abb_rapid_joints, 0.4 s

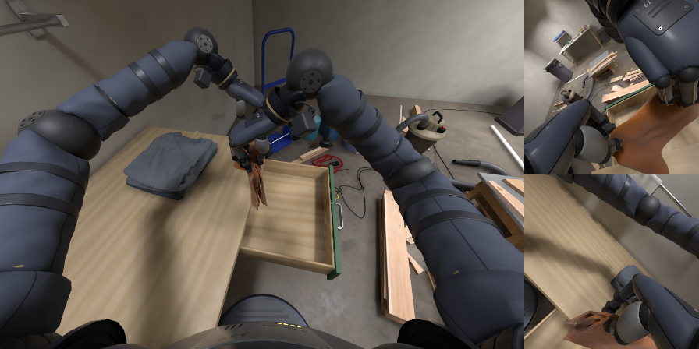R joints 73 20 -51 109 89 -90 -7, 419 29 1087, 0 0 -100, 0 100 0, 5, tips 9 30 124, 22 48 125, 9 51 127, -13 50 123, -28 49 109. L joints 93 25 -76 74 112 -77 -40, 573 28 1087, 0 0 -100, 0 100 0, 0, tips 19 -37 124, 20 -54 126, 2 -48 126, -13 -47 122, -27 -49 109. Torso joints 680. Base. Head 0 49. Camera 129 -1 1388, 66 0 -75, 0 -100 0
T_ROB_R: MoveAbsJ [73.2,19.6,-50.7,108.7,88.8,-89.5,-6.8], vmax, fine, tool0;
T_ROB_R: g_MoveTo 4.6;
T_ROB_R: Set_thumb [9.1,29.6,124.0];
T_ROB_R: Set_index [21.9,47.7,124.8];
T_ROB_R: Set_middle [8.8,50.8,126.9];
T_ROB_R: Set_ring [-13.0,49.8,122.7];
T_ROB_R: Set_little [-27.5,49.1,108.7];
T_ROB_L: MoveAbsJ [92.9,24.7,-75.9,73.7,112.2,-77.1,-40.4], vmax, fine, tool0;
T_ROB_L: g_MoveTo 0.0;
T_ROB_L: Set_thumb [19.5,-37.3,124.2];
T_ROB_L: Set_index [20.4,-53.5,126.3];
T_ROB_L: Set_middle [2.1,-47.6,125.5];
T_ROB_L: Set_ring [-12.9,-47.1,121.6];
T_ROB_L: Set_little [-27.4,-48.9,109.1];
Set_torso [679.8];
Set_base [0.0,0.0,0.0];
Set_head [-0.1,48.8];

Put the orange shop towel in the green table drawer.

T_ROB_R: MoveAbsJ [73.2,19.5,-50.7,108.8,88.8,-89.5,-6.6], vmax, fine, tool0;
T_ROB_R: g_MoveTo 0.0;
T_ROB_R: Set_thumb [19.0,65.3,109.5];
T_ROB_R: Set_index [18.2,29.5,116.4];
T_ROB_R: Set_middle [5.4,38.2,120.1];
T_ROB_R: Set_ring [-12.5,47.5,122.0];
T_ROB_R: Set_little [-27.5,49.5,108.7];
T_ROB_L: MoveAbsJ [92.8,25.1,-75.8,74.1,112.2,-77.1,-40.5], vmax, fine, tool0;
T_ROB_L: Set_thumb [19.4,-68.5,108.8];
T_ROB_L: Set_index [19.7,-33.0,116.7];
T_ROB_L: Set_middle [4.7,-39.1,120.5];
T_ROB_L: Set_ring [-12.8,-47.0,121.2];
T_ROB_L: Set_little [-27.5,-49.1,108.8];
Set_base [0.0,0.0,-7.7];
